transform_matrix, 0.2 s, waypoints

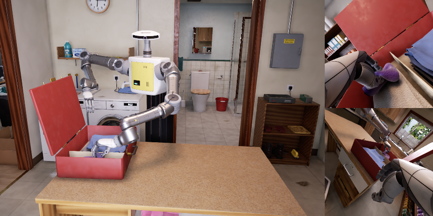R 395 -284 188, 7 11 -99, 57 81 14, 44, tips 14 21 134, 25 81 135, 6 81 135, -11 82 132. L 777 197 88, 22 -38 -90, -45 78 -44, 3, tips 17 -41 134, 27 -61 136, 7 -60 136, -11 -54 130. Base. Camera 1660 1205 729, -80 -53 -27, -55 83 1
right matrix: -0.818 0.570 0.074 0.395 0.575 0.810 0.115 -0.284 0.005 0.136 -0.991 0.188; gripper: 0.044; thumb: 0.014 0.021 0.134; index: 0.025 0.081 0.135; middle: 0.006 0.081 0.135; ring: -0.011 0.082 0.132
left matrix: -0.865 -0.452 0.217 0.777 -0.502 0.778 -0.379 0.197 0.003 -0.436 -0.900 0.088; gripper: 0.003; thumb: 0.017 -0.041 0.134; index: 0.027 -0.061 0.136; middle: 0.007 -0.060 0.136; ring: -0.011 -0.054 0.130
base: 0.000 0.000 0.000

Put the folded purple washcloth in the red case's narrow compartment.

right matrix: -0.818 0.570 0.074 0.395 0.574 0.810 0.116 -0.284 0.006 0.137 -0.991 0.188; index: 0.025 0.080 0.135
left matrix: -0.865 -0.462 0.197 0.773 -0.502 0.790 -0.352 0.204 0.007 -0.403 -0.915 0.082; gripper: 0.000; thumb: 0.023 -0.083 0.111; index: 0.020 -0.035 0.123; middle: 0.006 -0.046 0.128; ring: -0.011 -0.052 0.129
